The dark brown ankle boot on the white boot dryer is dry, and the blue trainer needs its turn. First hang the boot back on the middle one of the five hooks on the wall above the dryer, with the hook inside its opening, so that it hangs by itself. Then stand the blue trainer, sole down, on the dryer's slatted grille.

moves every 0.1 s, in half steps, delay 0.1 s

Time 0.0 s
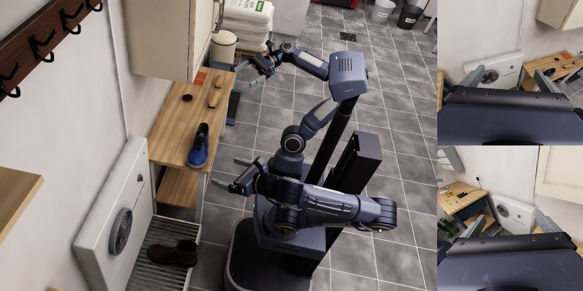C546 R545713560418529450449504586110e656700543 L525713432426536557562503579110e643712398

hold
R492504500
R481510498500502498500
R461518499501504494500
R442526500502506491500
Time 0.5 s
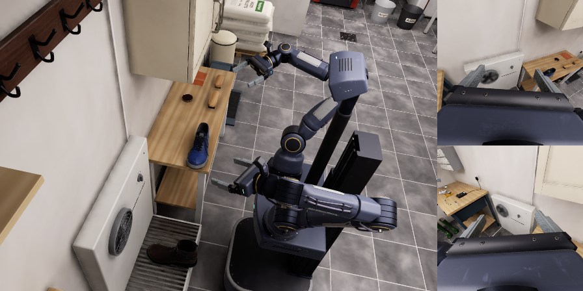C546 R543714560418530451450505587110e655700544 L525713432426536557562503579110e644712398

R422538500502510491500
R407546500502512489500
R403550499501512487500
R405548498502512489500
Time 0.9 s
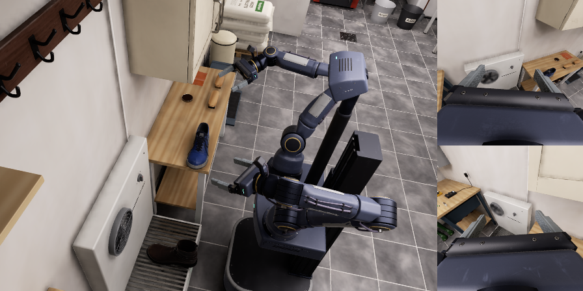C546 R526723560418537457456507590110e645695548 L525714432426536557562503579110e644712398

R406552494502512489500
R406556488502512489500
R413562482502510491500
R419564479502510493500
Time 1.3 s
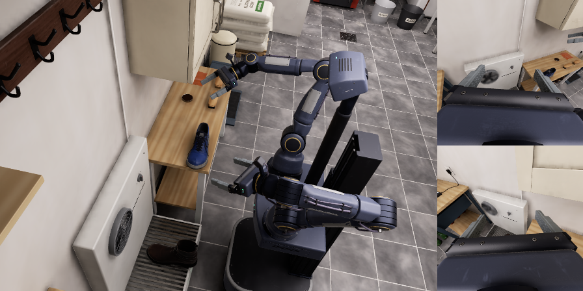C546 R506734558418544464464510593110e628692555 L525714432426536557562503579110e644712398

R422566474502510491500
R421568470504510491500
R424570467504510493500
R429572464502510493500
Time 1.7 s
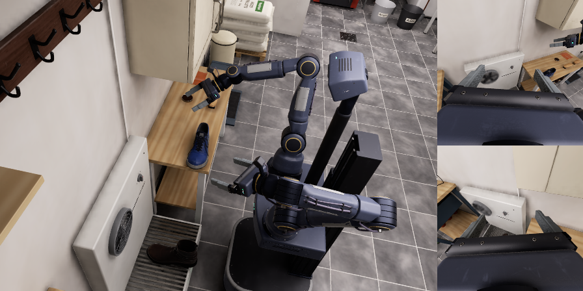C546 R489749553419550470471510595110e611692560 L525714432426536557562503579110e644712398

R437576460503510495500
R444574458503510495500
R452576454503510495500
R452578448503508495500
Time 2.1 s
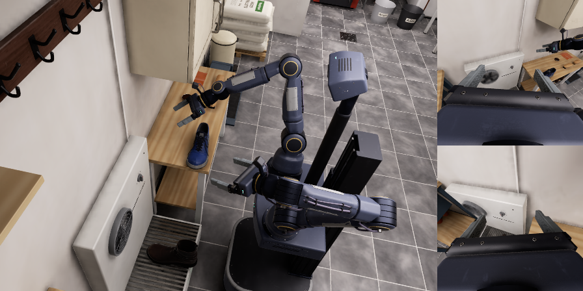C546 R475765544419554477478509597110e593695562 L525714432426536557562503579110e644712398

R456580447503508495500
R463576447503508497500
R470578445501508498500
R478580444501510498500
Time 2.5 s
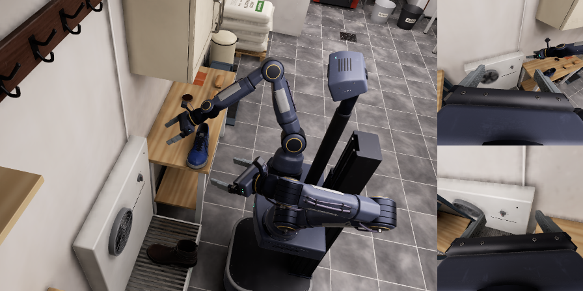C546 R466782533420557483484508598110e575701562 L524714432426536557562503579110e644712398

R483584438501510498500
R489580439501508498500e426550485
R496580439501508498500e428552476
R499582436501508498500
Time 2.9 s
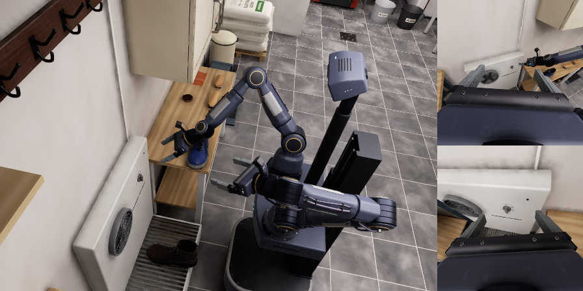C546 R463798522420559488490507599110e559713562 L524714432426536557562503579110e644712398

R507586435501510498500
R517586434501510498500
R525582434501510498500
R530578439501510498500
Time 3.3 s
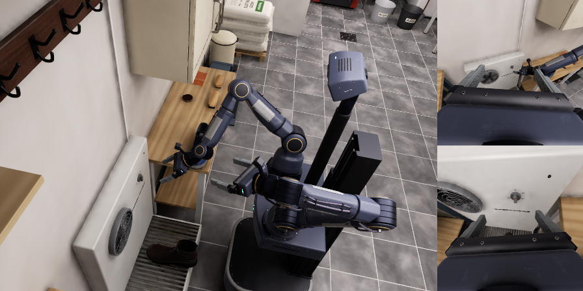C546 R464818507421561495498506600110e545725555 L524714432426536557562503579110e644712398

R537576440501510498500
R543576440501510498500
R549578441503510497500
R555572447504512499500
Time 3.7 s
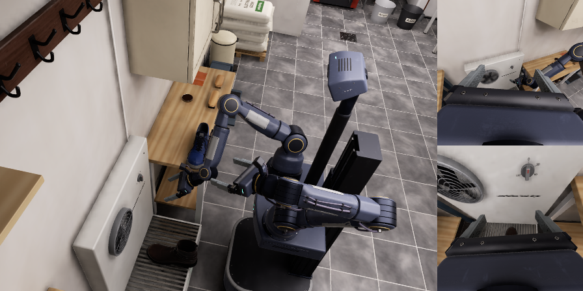C546 R472835493422563502506505600110e534738544 L524714432426536557562503579110e644712398

R561564454504512499500e478554427
R569564454503512497500 L502498501
R568560457503510497500
R559552465501510498500
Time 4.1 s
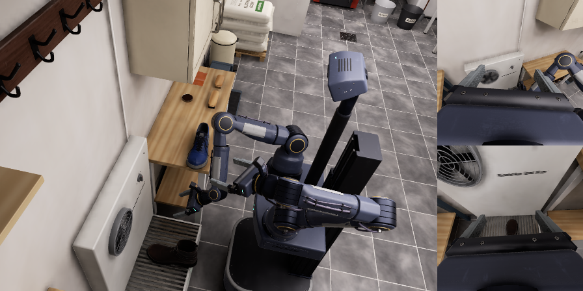C546 R485850483424564510515502599110e529751529 L524714432426536557562503579110e643712398

R547540472502508500500
R533526482502506500500
R518512489
R507504496
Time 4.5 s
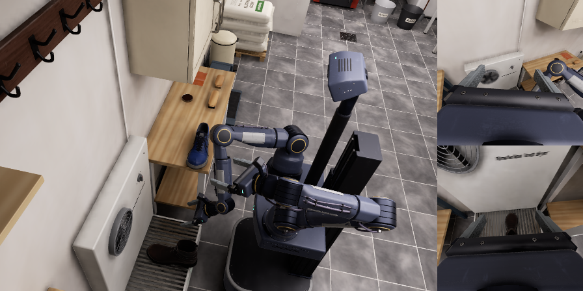C546 R494857478425564515520500598110e528760519 L524714432426536557562503579110e643712398

hold
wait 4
R502496501
hold
hold
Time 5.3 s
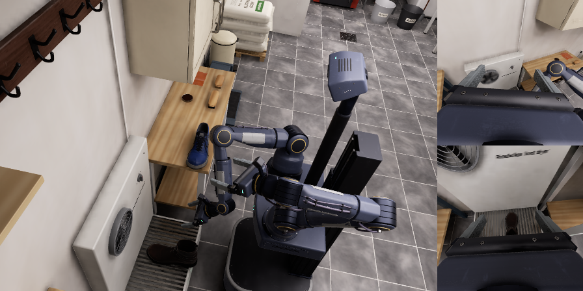C546 R494858477425564515520500598110e528760518 L524714432426536557562503579110e643712398

hold
R500502502 L502502501
R500508502e500508498 L502508501e500510500
R502518501e500518500 L503518503e500520500
R502526501e500528500 L503526503e500530500
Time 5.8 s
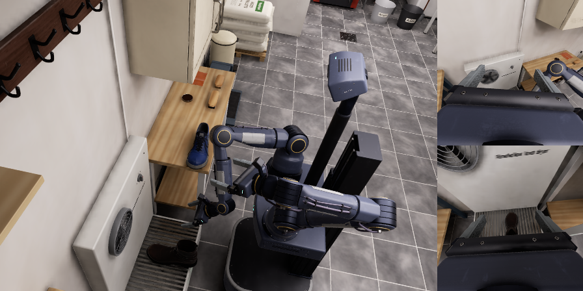C546 R494858478425564515520500598110e528761518 L524715432426536557562503579110e643713398

R500536502e500536500 L502534501e500536500
R500546500e500546498 L502544501e500542500
R502552500e500552498 L502552501e502544500
R502546501e500548498 L502548501e502544500
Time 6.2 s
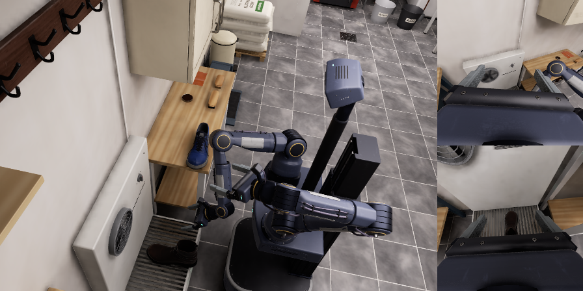C546 R494866478425564515520500598110e528769518 L524722432426536557562503579110e644720398

R500538502e500540500 L502540501e500542500
R500540502e500542500 L503540503e500542500
R502540501e500542500 L502540501e500542500
R502542501e500544500 L502540501e500542500
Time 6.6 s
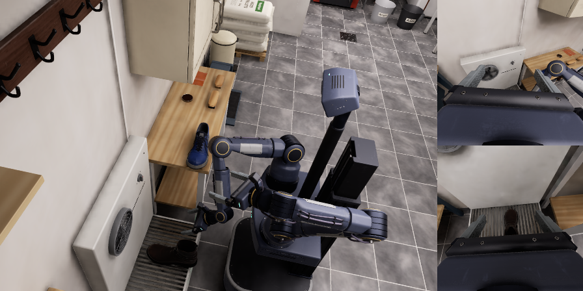C546 R494875478425564515520500598110e528778518 L524731432426536557562503579110e644729398

R500538500e500540500 L502538501e500540500
R500540500e500540500 L503540503e500540500
R502540501e500540500 L502540501e500542500
R502542501e500544500 L502542501e500544500
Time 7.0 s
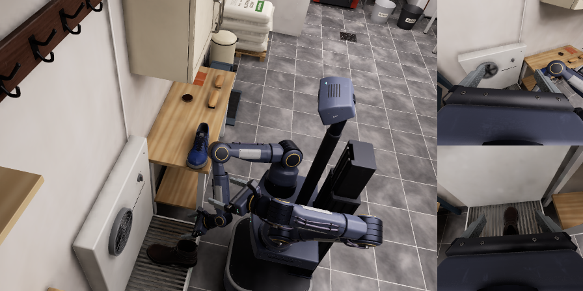C546 R494885478425564515520500598110e528787518 L524741432426536557562503579110e644738398

R500538500e500540500 L502538501e500542500
R500542500e500544500 L502542501e500542500
R500538500e500540500 L502538501e500540500
R502540501e500542500 L502540501e500542500
